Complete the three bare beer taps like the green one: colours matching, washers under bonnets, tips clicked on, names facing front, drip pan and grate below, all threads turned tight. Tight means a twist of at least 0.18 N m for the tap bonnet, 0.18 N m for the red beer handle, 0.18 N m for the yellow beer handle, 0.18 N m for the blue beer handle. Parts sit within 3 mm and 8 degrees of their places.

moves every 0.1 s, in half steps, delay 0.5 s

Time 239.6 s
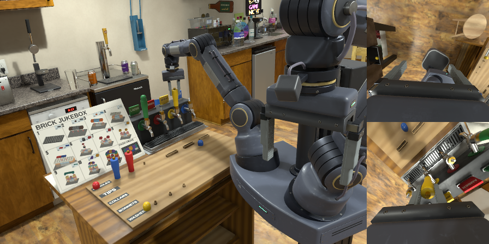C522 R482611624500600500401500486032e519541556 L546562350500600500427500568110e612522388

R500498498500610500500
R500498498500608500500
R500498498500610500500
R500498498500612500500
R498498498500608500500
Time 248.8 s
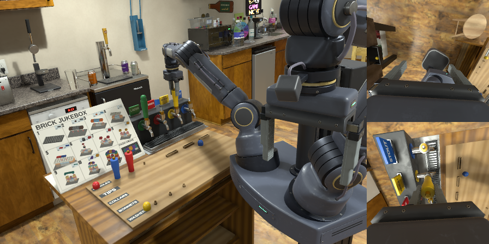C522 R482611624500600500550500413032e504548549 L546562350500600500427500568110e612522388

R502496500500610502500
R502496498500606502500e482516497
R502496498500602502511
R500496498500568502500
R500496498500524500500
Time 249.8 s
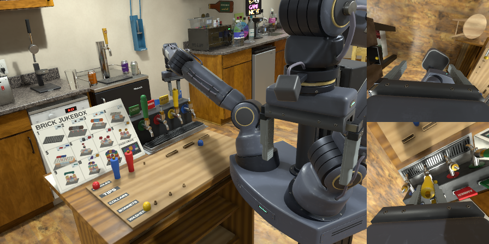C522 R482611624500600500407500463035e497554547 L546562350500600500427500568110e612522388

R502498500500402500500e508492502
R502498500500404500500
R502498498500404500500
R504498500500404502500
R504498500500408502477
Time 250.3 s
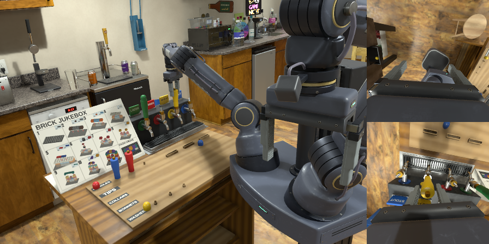C522 R482611624500600500463500407043e501551548 L546562350500600500427500568110e612522388

R502498500500440500500
R502498498500472500500
hold
hold
hold
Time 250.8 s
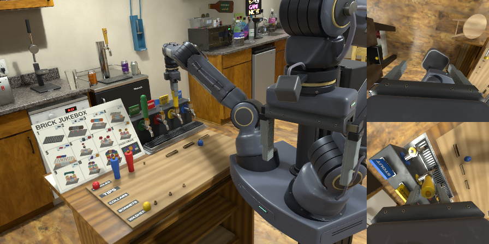C522 R482611624500600500549500413043e504548549 L546562350500600500427500568110e612522388

hold
hold
hold
R502498500500538500500
R502498500500572500500
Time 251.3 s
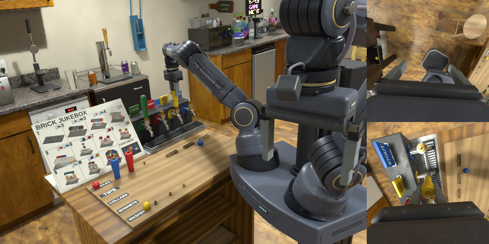C522 R482611624500600500559500419031e505547549 L546562350500600500427500568110e612522388

R502498500500564500500
R502498500500542500500e490508497
R502498500500530500500
R502498500500528500500
R502498500500528500500
R502498500500528500500
R502498500500522500500
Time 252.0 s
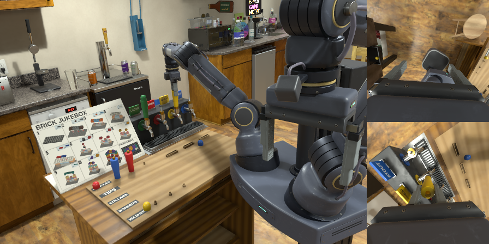C522 R482611624500600500527500404031e503548549 L546562350500600500427500568110e612522388

R502498500500516500500
R502498500500500500500
hold
hold
hold
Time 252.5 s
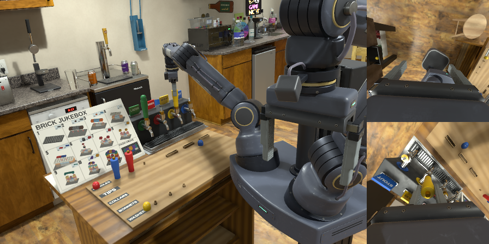C522 R482611624500600500499500400031e502550548 L546562350500600500427500568110e612522388

hold
R502498500500498500516
hold
hold
hold
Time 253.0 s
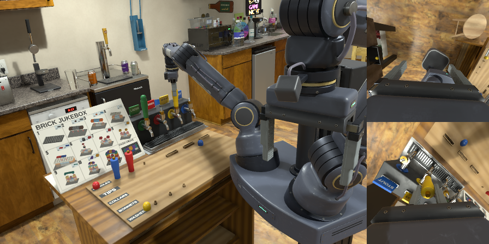C522 R482611624500600500498500400031e502550548 L546562350500600500427500568110e612522388

hold
hold
R502470498500492500500
R500436494500480500500
R495400482500466500500
R488388467500458500500
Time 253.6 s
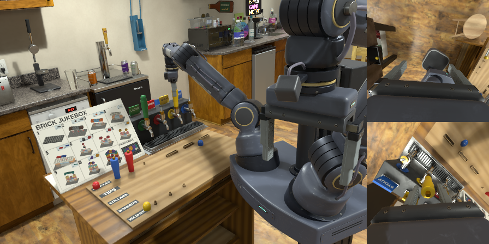C522 R482611624500600500499500400047e502550548 L546562350500600500427500568110e612522388

R472406437500452500500
R457440410500450500500
R448492397500452500500
R448530393500452500500e510458421
R448552391498450500500e510466427
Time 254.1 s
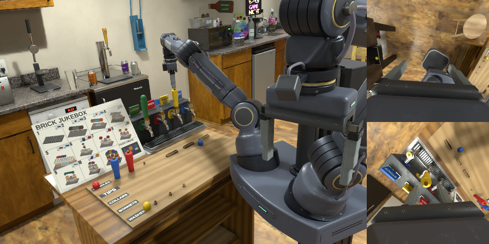C522 R481596622500600500516500401047e505546548 L546562350500600500427500568110e612522388

R448560395500450500500
R448562395500450500500
R448562395500450500500
R448562397500450500500
R448564395500450500500
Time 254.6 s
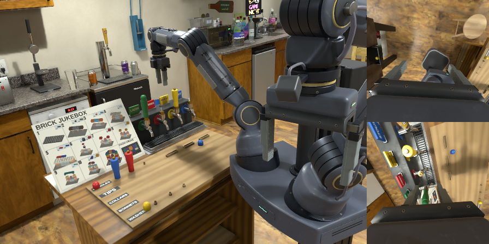C522 R468590597500600500559500419047e509534532 L546562350500600500427500568110e612522388

R450560397498452500500
R448562395498450500500
R448562399500452502500
R450562399500452502500
R450562399500452500500
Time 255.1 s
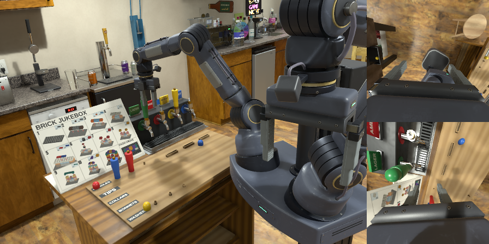C522 R454607569500600500589500455047e511529519 L546562350500600500427500568110e612522388

R455562408500454500500
R464554428498462502500
R480538457498476502500
R491520480500488500500
R498504494500496500500
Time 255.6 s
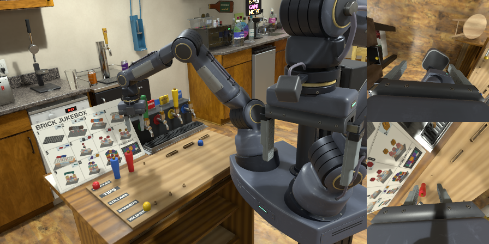C522 R438626538500600500600500504047e503535508 L546562350500600500427500568110e612522388

R502498500
hold
hold
hold
R502498502
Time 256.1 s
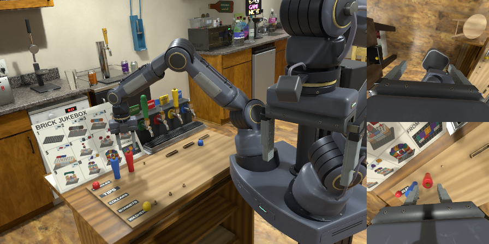C522 R432636526500600501597500524047e498539504 L546562350500600500427500568110e612522388

R502498504
hold
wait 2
R500516500
R500534500
R502548500
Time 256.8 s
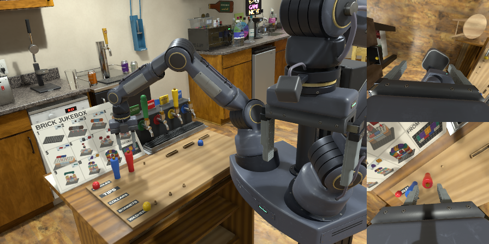C522 R433635527500600500597500524047e498539504 L546562350500600500427500568110e612522388

R502548500
R502538502
R502524500
R502512500
hold
hold
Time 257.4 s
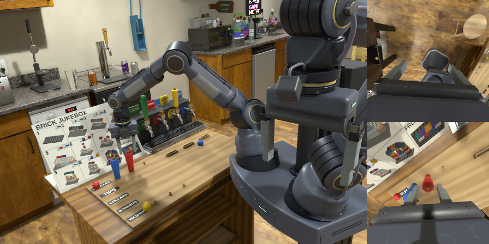C522 R432642527500600500597500524047e495542504 L546562350500600500427500568110e612522388

R502498502500500500474
hold
hold
hold
hold
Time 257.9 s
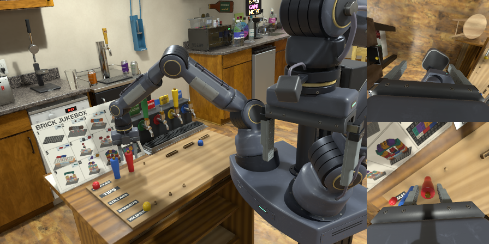C522 R432648527500600500597500524047e493544504 L546562350500600500427500568110e612522388

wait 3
R502470500e510490493
R502436502500496502500e524474497
R511404513500478502500
R526386531500452500500
R545396556500424498500
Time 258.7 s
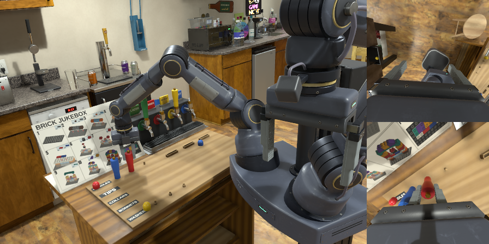C522 R433648527500600500597500524031e493544504 L546562350500600500427500568110e612522388

R563420579500404500500
R573440594500394500500
R578450600500390500500
R578458600502392498500
R578462600502394500500
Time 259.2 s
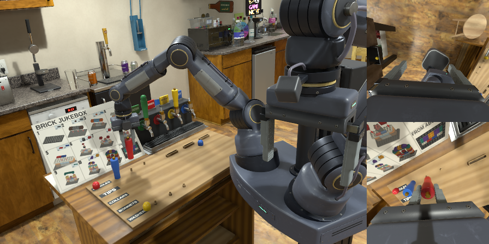C522 R435630530499600500591501541031e501536507 L546562350500600500427500568110e612522388

R578464600500394500500
R576466598500396500500
R572466602502394500500
R562468605502396500500e524504531
R536472606502398500500e492516537
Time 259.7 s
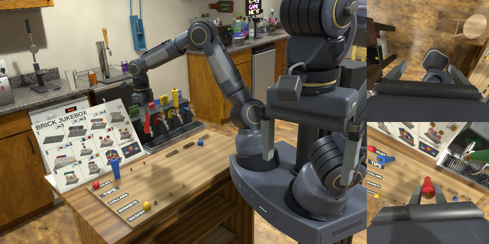C522 R453614554500600500519500598031e521525526 L546562350500600500427500568110e612522388

R506478608502400500500
R475490598500398500500
R453500583500392500500
R455508557502404502500
R472512532502426502500
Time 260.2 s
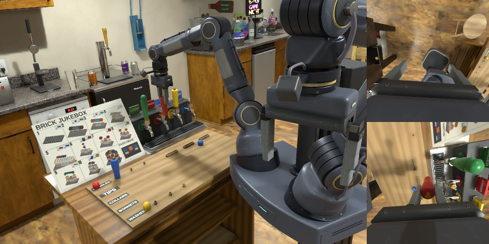C522 R472605582500600500429500570031e532524536 L546562350500600500427500568110e612522388

R489508513502454502500
R498502502500482500500
R502496500500496500500
hold
hold
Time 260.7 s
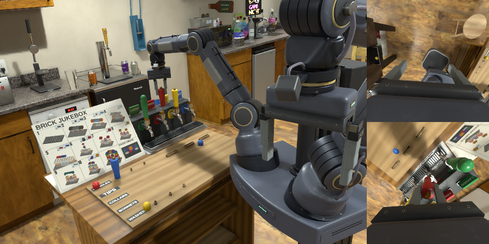C522 R466603605500600499401500486031e518536547 L546562350500600500427500568110e612522388

R502498498
hold
R502498496
R504498496
hold
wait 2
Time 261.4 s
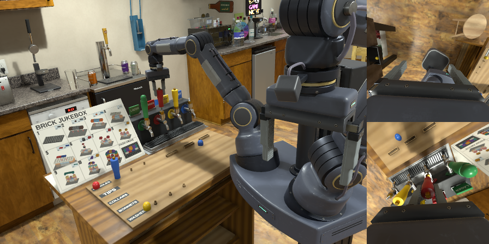C522 R464604607500600500406500466031e516538549 L546562350500600500427500568110e612522388

hold
R500500498
R500504498
R500506498
R502508500
R502508500
R502514500
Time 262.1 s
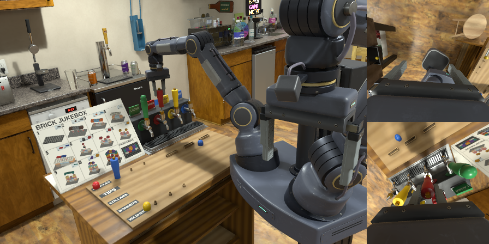C522 R464604606500600500406500466031e516538549 L546562350500600500427500568110e612522388

R502518500
R502500500
hold
hold
hold
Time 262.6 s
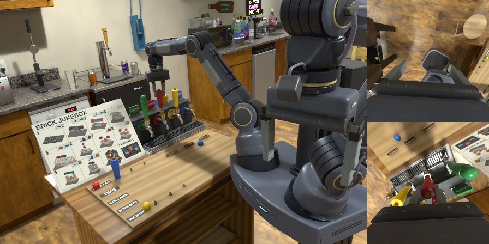C522 R464605606499600500406500466031e516538549 L546562350500600500427500568110e612522388

R502500500
hold
R502498500
R502492500
R502486500
hold
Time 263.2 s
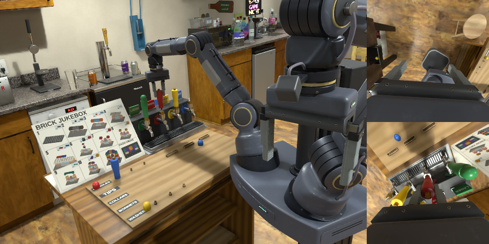C522 R464605606500600500406500466031e516538549 L546562350500600500427500568110e612522388

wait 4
R504496500
hold
hold
R502498500
hold
hold
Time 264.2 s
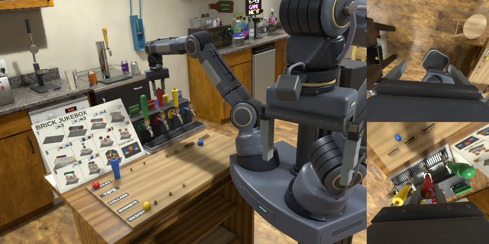C522 R464604606500600500406500466031e516538549 L546562350500600500427500568110e612522388

R502500500
hold
R504504500
R504506500
R502506500
R502506500
R502508500
R502508500
